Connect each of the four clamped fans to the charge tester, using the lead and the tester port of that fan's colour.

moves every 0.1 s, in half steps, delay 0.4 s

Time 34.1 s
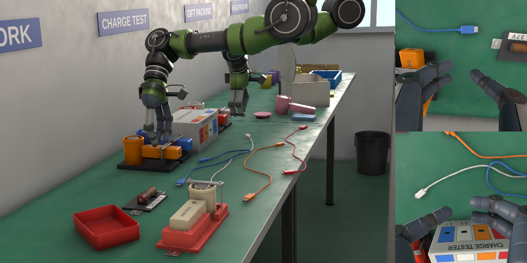C514 R528587658500600500465500406023t500480629i512520631m488520631e604512654 L469583581501600500465500406024t500521646i512480646m488479647e551510560

B507525500
B504514500
hold
hold
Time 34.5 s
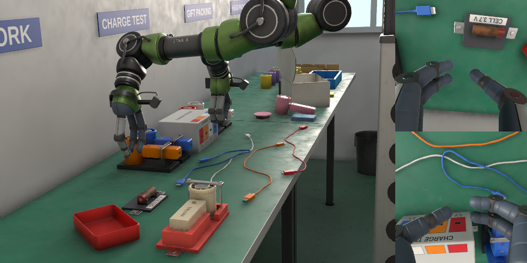C514 R513587639501600500465500406023t500480629i512520631m488520631e591512636 L455583562502600500465501406024t500521646i512480646m488479647e537510542

hold
hold
hold
hold
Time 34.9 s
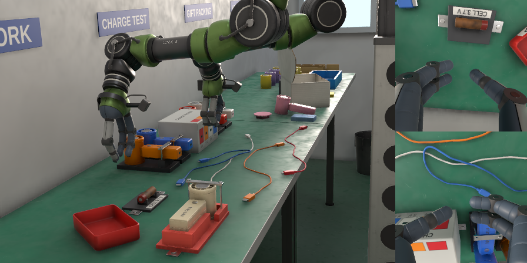C514 R509587633501600500465500406023t500480629i512520631m488520631e587512630 L451583556501600500465501406024t500521646i512480646m488479647e533510536

hold
hold
hold
hold
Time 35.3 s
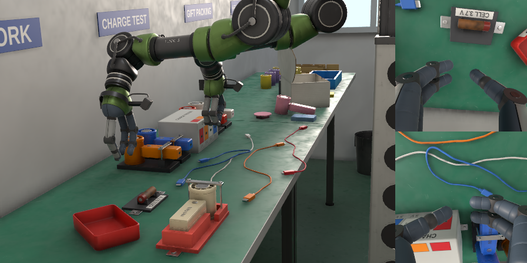C514 R510588634500600500465500406023t500480629i512520631m488520631e586512630 L451583557501600500465500406024t500521646i512480646m488479647e533510536

hold
hold
hold
R495506491500494500500
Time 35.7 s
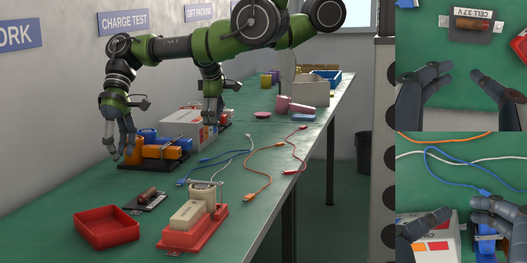C514 R509587634500600500465500406023t500480629i512520631m488520631e586512630 L451583556501600500465501406024t500521646i512480646m488479647e533510536

R488516483500484500500
R484522477502472501500
R483524476503462499500
R481524475502454501500
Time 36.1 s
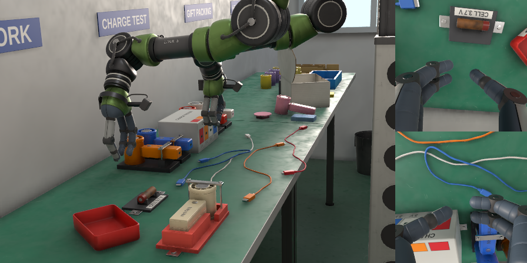C514 R509588634500600500465500406023t500480629i512520631m488520631e586512630 L451583557501600500465500406024t500521646i512480646m488479647e533510536

R481526475502452501500
R483526476502450501500
R484528477504450502500
R484528477504450502500
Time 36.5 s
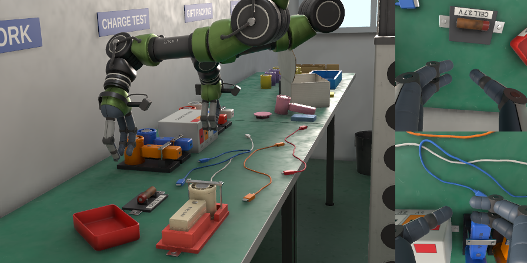C514 R507591631501600501477501403023t500480629i512520631m488520631e584512630 L451583557501600500465500406024t500521646i512480646m488479647e533510536

R486530478502452501500
R487532481502452501500
R488532483501452503500
R491534487501458503500
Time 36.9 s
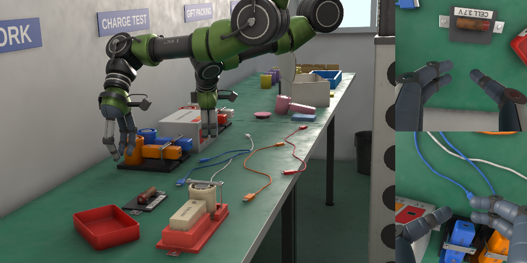C514 R504595627500600502505502400023t500480629i512520631m488520631e584512629 L451583557501600500465500406024t500521646i512480646m488479647e533510536

R496534489501464503500
R498526495
hold
hold
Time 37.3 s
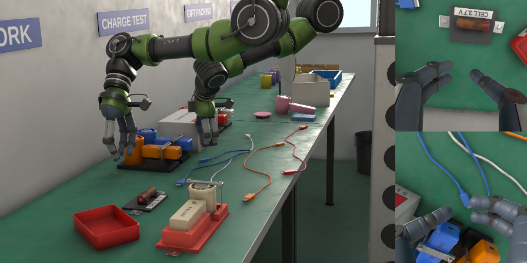C514 R501600624499600503532503405023t500480629i512520631m488520631e583512629 L451583557501600500465500406024t500521646i512480646m488479647e533510536

R503500499500498500500
hold
hold
hold
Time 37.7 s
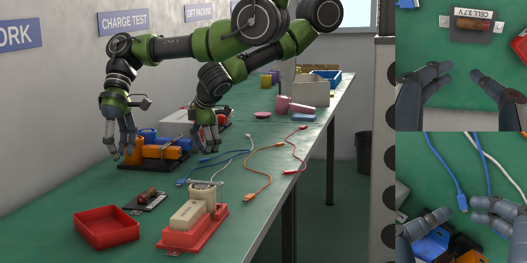C514 R500605623498600504546504412023t500480629i512520631m488520631e583512629 L451583557501600500465500406024t500521646i512480646m488479647e533510536

R503516499500502500500t500499500
R504532500500504500500
R504540500500506500500
R503536499502506501500
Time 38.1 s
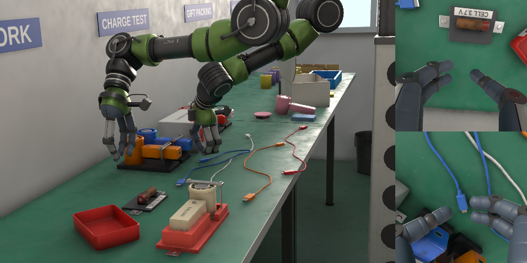C514 R500605623498600504547504412023t500480629i512520631m488520631e583512629 L451583557501600500465500406024t500521646i512480646m488479647e533510536

R503524499
hold
R503504499499502502500
Ri500501500m500501500
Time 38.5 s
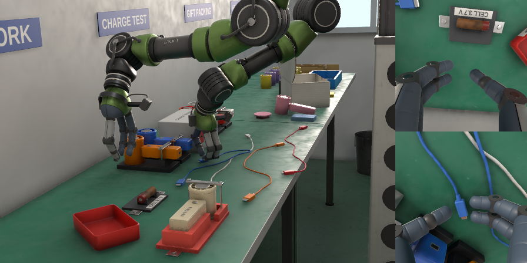C514 R501610623498600504545504411024t500479629i512520631m488520631e581511628 L451583557501600500465500406024t500521646i512480646m488479647e533510536

hold
hold
Rt500504501i500496501m500496501
R502502501
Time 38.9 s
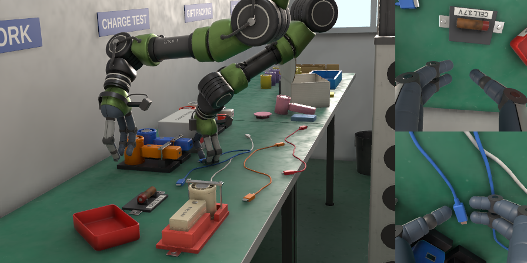C514 R501612622498600504544505410023t500479629i512519630m488519630e579511627 L451583556501600500465500406024t500521646i512480646m488479647e533510536

R502504501t500505500
Rt500505500i500495500m500495500
Rt500505500i500495500m500495500
Rt500505500i500495500m500495500
Rt500499500i500495500m500501500
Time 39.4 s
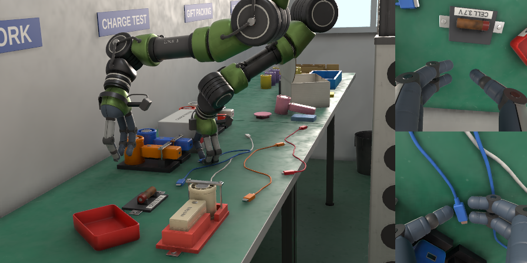C514 R501612622498600504544505410018t500482630i512516631m488517631e579511627 L451583557501600500465500406024t500521646i512480646m488479647e533510536

Rt500501499i500499499m500499499
Rt500504497i500498498m500497498
Rt500508496i500497498m500495498
Ri500496498m500494498
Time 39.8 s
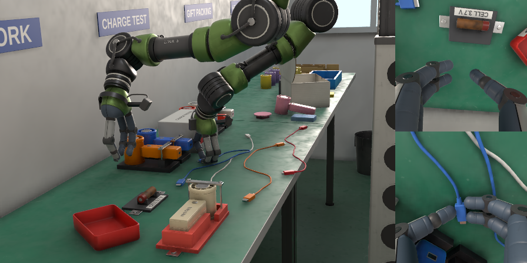C514 R500612623497600504544505410011t500485630i512512631m488513631e579511627 L451583557501600500465500406024t500521646i512480646m488479647e533510536

hold
hold
R502482501
R503464499
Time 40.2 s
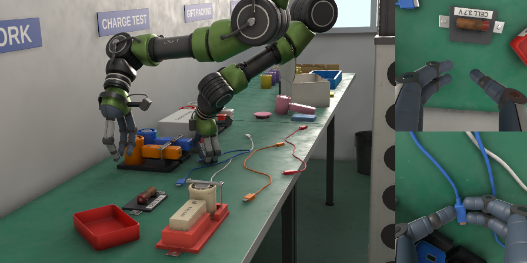C514 R500612622498600504544505410009t500486628i512511630m488513630e579511627 L451583557501600500465500406024t500521646i512480646m488479647e533510536

R503444499
R504434500
R504430500
R507432499
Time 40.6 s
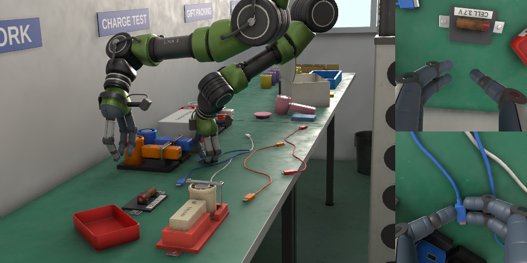C514 R501611623498600504544505410009t500486628i512512630m488513630e579511627 L451583557501600500465500406024t500521646i512480646m488479647e533510536

R512446497
R520462496
R517486497501508498500
R512504499498518499500
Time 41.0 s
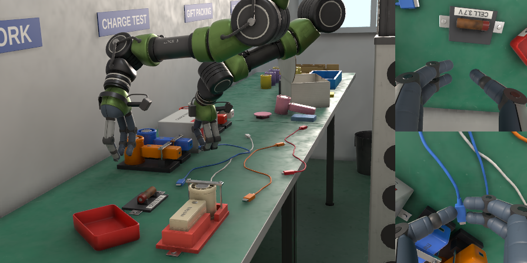C514 R501601622498600504544505410009t500486628i512512630m488513630e585512629 L451583557501600500465500406024t500521646i512480646m488479647e533510536

R506514501498530499500
R501516503498540499500
R496514503498546499500
R495512502498548499500
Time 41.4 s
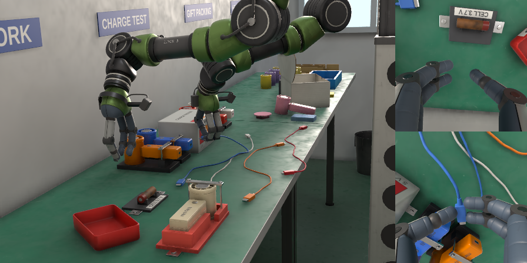C514 R503595622498600504542505409009t500486628i512512630m488513630e589512630 L451583557501600500465500406024t500521646i512480646m488479647e533510536

R494510504498550499500
R494510504498550499500t500505498i500495497m500494497
R491508505498550499500
R491508505497548501500
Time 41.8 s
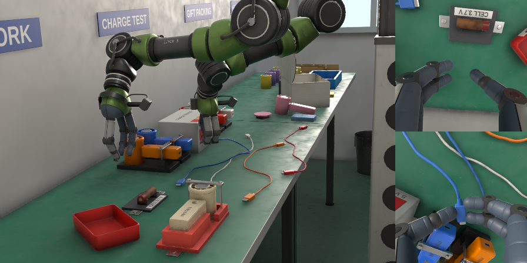C514 R503598622499600503521503402009t500486628i512512630m488513630e585512629 L451583557501600500465500406024t500521646i512480646m488479647e533510536

R491508505497548501500
R491508505497548501500
R491506505498544499500
R491506505498538499500
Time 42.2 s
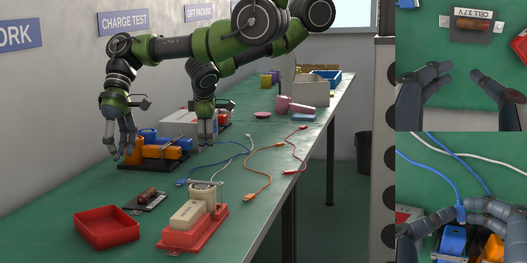C514 R502600623500600502493502400009t500486628i512512630m488512630e578511627 L451583557501600500465500406024t500521646i512480646m488479647e533510536

hold
R497502501500512500500
hold
hold
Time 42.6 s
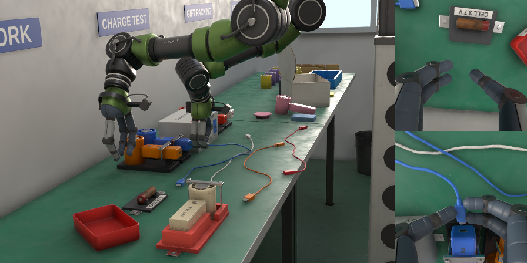C514 R500601623500600501467501405009t500486628i512512630m488512630e571510626 L451583557501600500465500406024t500521646i512480646m488479647e533510536

R502498501499500502500
hold
R502498501
hold
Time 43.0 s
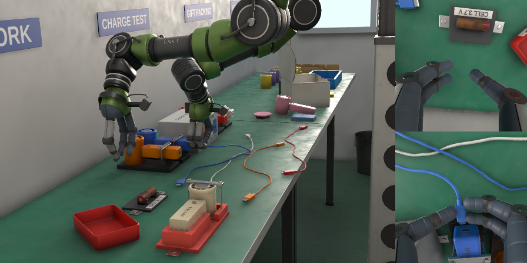C514 R499602624500600500460501408009t500486628i512512630m488512630e568509626 L451583557501600500465500406024t500521646i512480646m488479647e533510536

hold
R499496497501498503500
R496496498
R494496499503496504500
R493496501503496504500
R492498503
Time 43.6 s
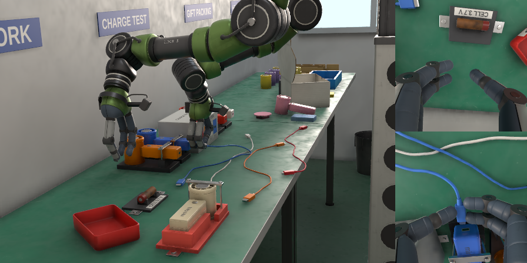C514 R499602624500600500460500408009t500486628i512512630m488512630e569509626 L451583557501600500465500406024t500521646i512480646m488479647e533510536

R492498503
R491500505
R491498505
R488498506
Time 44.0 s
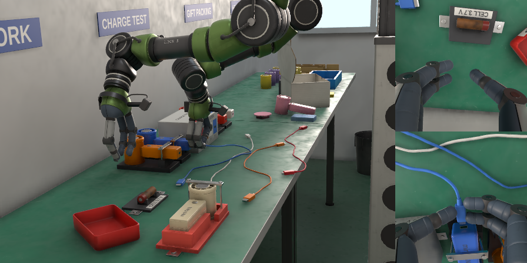C514 R498601624498600501462500408009t500486628i512512630m488512630e569509625 L451583557501600500465500406024t500521646i512480646m488479647e533510536

R488496506
hold
hold
hold
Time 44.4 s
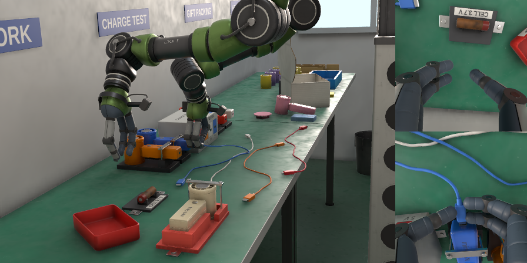C514 R497601624498600501462501407009t500486628i512512630m488512630e567509625 L451583557501600500465500406024t500521646i512480646m488479647e533510536

hold
R488498503t500507497i500494498m500493496
R482498505t500512493i500490495m500489493
R479496508499500502500t500514491i500489494m500488492
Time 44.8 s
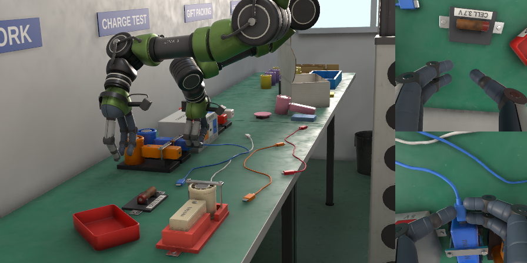C514 R496601625498600502462501407009t500486628i512511629m488513630e567509625 L451583556501600500465500406024t500521646i512480646m488479647e533510536

R476496508i500488494m500487492
R473496509t500514491m500488494
R471494510
R465494512
R463494513
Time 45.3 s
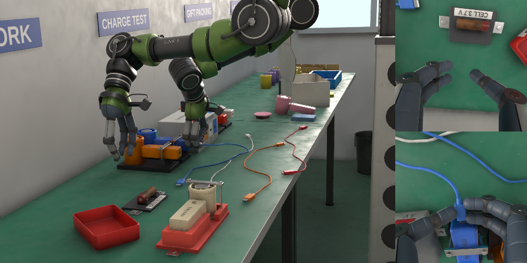C514 R495601625498600501462501407008t500487628i512512630m488512630e566509625 L451583556501600500465500406024t500521646i512480646m488479647e533510536

hold
hold
hold
hold
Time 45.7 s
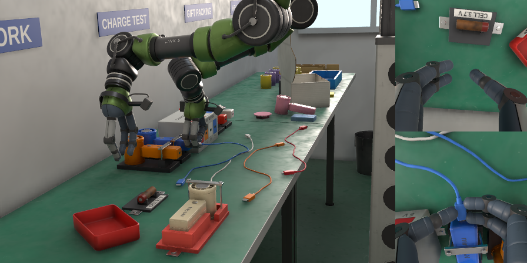C514 R495601625498600501463500407008t500487627i512512630m488513630e565508625 L452583556501600500465501406024t500521646i512480646m488479647e533510536

R466494510501506503500
R466494510501510503500
hold
R464494511
R464494511499506502500
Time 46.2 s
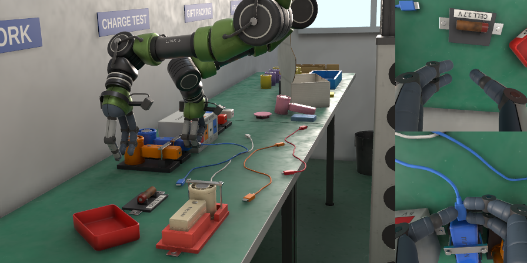C514 R495601625498600501464500407008t500487627i512512630m488513630e564508625 L452582556501600500465501406024t500521646i512480646m488479647e533510536

hold
hold
R472496509499502502500t500511494i500491496m500490495 L478502490500496500500
R482496505499498502500t500504498i500497499m500496499 L464502474500490500500
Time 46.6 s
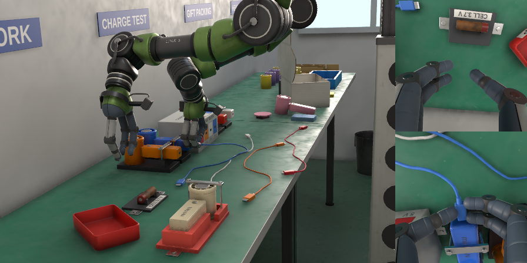C514 R495601625498600502461501408008t500487627i512512630m488513630e564508625 L452582556501600500465501406024t500521646i512480646m488479647e533510536

R492498503t500499500i500501500m500501500 L447502462500478500500
R500500500t500498500i500502500m500502500 L444502455498466499500
R501500498t500497500i500503500m500504500 L442502450498460499500
R502498496t500496499i500504500m500505500 L445500449497458501500
R504494497t500494500i500506500m500507500 L452498453499464502500
